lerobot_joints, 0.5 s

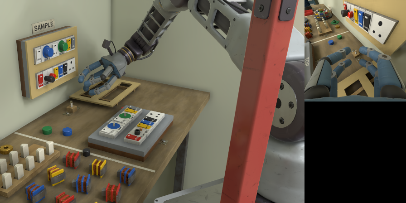R joints 5 67 64 59 83 -43, 965 150 858, -16 87 -47, 98 18 0, 20, tips 18 -18 147, 18 18 146, -18 18 146, -18 -18 147. Torso joints 381. Base. Camera -35 469 1265, 80 -45 -40, -47 -88 5
{"j1.pos": 5.4, "j2.pos": 66.5, "j3.pos": 64.2, "j4.pos": 58.6, "j5.pos": 82.7, "j6.pos": -42.7, "grip.pos": 16, "thumb_x.pos": 18.5, "thumb_y.pos": -17.8, "thumb_z.pos": 146.6, "index_x.pos": 18.4, "index_y.pos": 17.9, "index_z.pos": 146.3, "middle_x.pos": -18.4, "middle_y.pos": 17.8, "middle_z.pos": 146.3, "ring_x.pos": -18.4, "ring_y.pos": -18.0, "ring_z.pos": 147.0, "t1.pos": 380.7, "forward.pos": 0.0, "left.pos": 0.0, "turn_left.pos": 0.0}

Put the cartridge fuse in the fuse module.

{"j1.pos": 3.2, "j2.pos": 67.1, "j3.pos": 65.5, "j4.pos": 60.3, "j5.pos": 80.2, "j6.pos": -43.6, "grip.pos": 16, "thumb_x.pos": 18.5, "thumb_y.pos": -17.7, "thumb_z.pos": 146.6, "index_x.pos": 18.4, "index_y.pos": 18.0, "index_z.pos": 146.2, "middle_x.pos": -18.4, "middle_y.pos": 17.9, "middle_z.pos": 146.3, "ring_x.pos": -18.4, "ring_y.pos": -18.1, "ring_z.pos": 147.0, "t1.pos": 380.7, "forward.pos": 0.0, "left.pos": 0.0, "turn_left.pos": 0.0}
